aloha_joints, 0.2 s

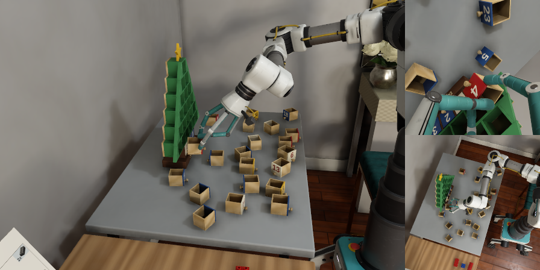R joints 80 26 -95 115 38 -84 83, 646 24 115, 59 4 -80, 79 17 59, 44, tips 0 30 179, 25 12 201, -25 13 201. Torso joints 327. Camera 515 977 653, 12 -88 -47, -99 -12 -5
[1.396, 0.455, -1.666, 2.003, 0.657, -1.461, 1.446, 0.25, 0.000, 0.030, 0.179, 0.025, 0.012, 0.201, -0.025, 0.013, 0.201, 0.327]

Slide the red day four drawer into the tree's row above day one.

[1.361, 0.437, -1.676, 1.975, 0.557, -1.467, 1.583, 0.17, 0.000, 0.029, 0.180, 0.017, 0.010, 0.200, -0.018, 0.011, 0.200, 0.328]
